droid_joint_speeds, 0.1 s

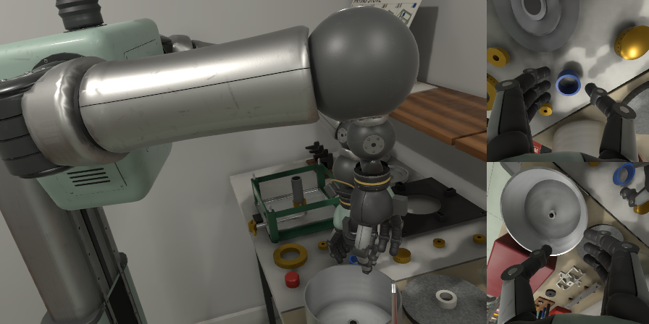R joints 95 17 -110 99 -71 2 120, 485 -53 972, -1 -1 -100, 62 79 -2, 49, tips 0 -35 145, 23 32 146, 0 33 146, -23 33 147. L joints 75 26 -108 90 -66 -14 -59, 488 128 833, 1 0 -100, 84 -54 0, 54, tips 0 37 145, 23 -35 147, 0 -35 147, -23 -35 146. Torso joints 841. Base. Camera 338 -659 1448, -9 92 -38, 99 3 -17

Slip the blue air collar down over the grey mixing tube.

[0.00, 0.00, 0.00, 0.00, 0.00, 0.00, 0.00, 0.61, 0.000, 0.000, 0.000, 0.000, 0.000, 0.000, 0.000, 0.000, 0.000, 0.000, 0.000, 0.000, -0.03, 0.00, -0.01, -0.02, 0.03, -0.02, -0.03, 0.57, 0.000, 0.000, 0.000, 0.000, 0.000, 0.000, 0.000, 0.000, 0.000, 0.000, 0.000, 0.000, 0.001, 0.000, 0.000, 0.00]
